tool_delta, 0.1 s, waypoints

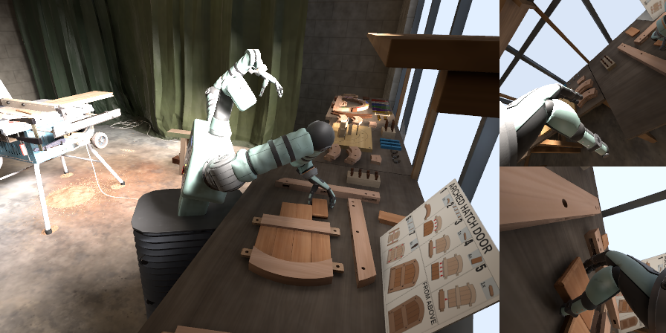R 293 625 974, -9 90 -43, 98 0 -21, 71, tips 13 -3 104, 18 81 105, 3 81 106. L 109 294 1466, 0 100 0, -99 0 13, 81, tips 13 10 103, 18 -89 104, 3 -90 105. Base. Camera 641, 1 43 90, 100 -1 0

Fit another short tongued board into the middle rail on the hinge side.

R514499493499500499499t500500500i500499500m500500500 L500500500 B500500500
